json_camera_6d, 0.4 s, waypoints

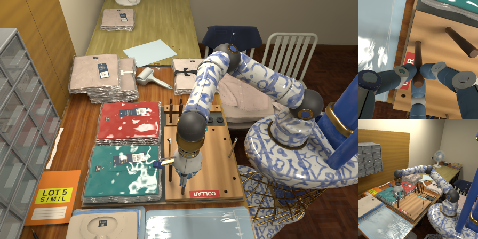R 18 185 774, -5 67 74, 20 -72 66, 6, tips 0 -11 146, 9 5 146, -10 6 146. Base. Camera 856, 5 -67 -74
{"arm": {"position": [0.018, 0.185, 0.774], "rotation": [-0.979, -0.182, 0.097, 0.200, -0.722, 0.662], "gripper": 0.006, "thumb": [0.000, -0.011, 0.146], "index": [0.009, 0.005, 0.146], "middle": [-0.010, 0.006, 0.146]}, "base": [0.000, 0.000, 0.000]}

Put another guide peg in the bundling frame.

{"arm": {"position": [0.017, 0.196, 0.786], "rotation": [-0.978, -0.183, 0.097, 0.200, -0.722, 0.662], "gripper": 0.000, "thumb": [0.000, 0.000, 0.140], "index": [-0.006, -0.003, 0.137], "middle": [0.006, -0.003, 0.137]}, "base": [0.000, 0.000, 0.000]}
